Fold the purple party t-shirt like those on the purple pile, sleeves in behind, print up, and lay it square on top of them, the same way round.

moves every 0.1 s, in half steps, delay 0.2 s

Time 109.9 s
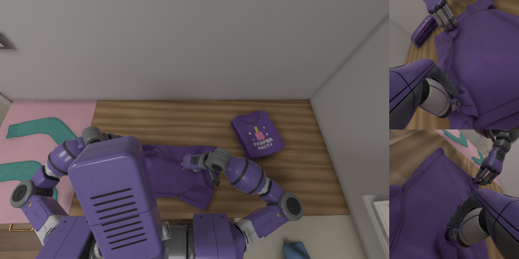C563 R499717312500599511401498516000t514546621i522557625m504553624r487551622e584687268 L432719332500599514400501494000t515455622i521441626m504448623r488448622e356688278

R500474523506500499500 L499488512507500500500
R501474526506500499500 L499488512507500500500
R502478524506500499500 L497490513507500500500
R501484518507500500500 L497494513507500500500
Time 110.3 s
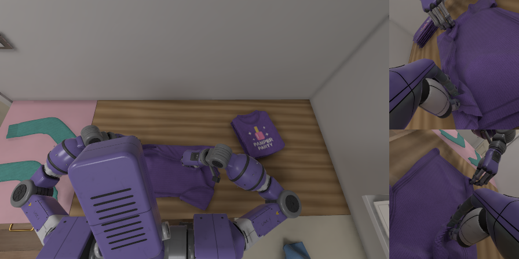C563 R499711317500599514401498516000t514546621i522557625m504553624r487551622e582686272 L432717335500598518400501494000t515455622i521441626m504448623r488448622e356687279

R501488516507500500500 L498496509507500500500
R500494510507500500500 L498500506507500500500t502488495
R499500504507500500500 L498502503510500500500
R500510500507500500500 L498506503510500500500
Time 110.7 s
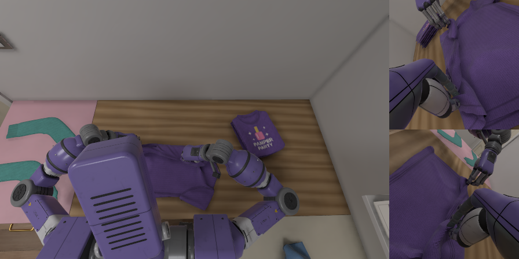C563 R499708321500598519401497516000t514546621i522557625m504553624r487551622e582686273 L431715337500597523400501494000t515455622i521441626m504448623r488448622e356687278

R501520498507500500500 L499510502510500500500
R501528496507500500500 L497514500510500500500
R499528494507500500500 L498514499507500500500
R500528493 L500514500506500499500
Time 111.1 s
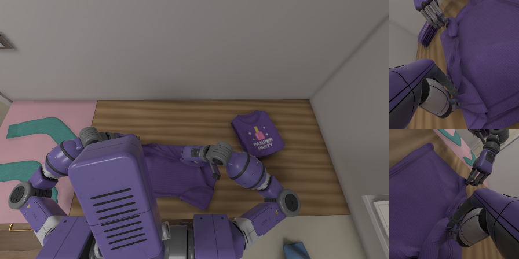C563 R499711321499597524401496516000t514546621i522557625m504553624r487551622e583687270 L431717338500595530400502494000t515455622i521441626m504448623r488448622e354687276

R499524494503500500500 L500512500504502501500
R500514497
L500502500500500500500
hold
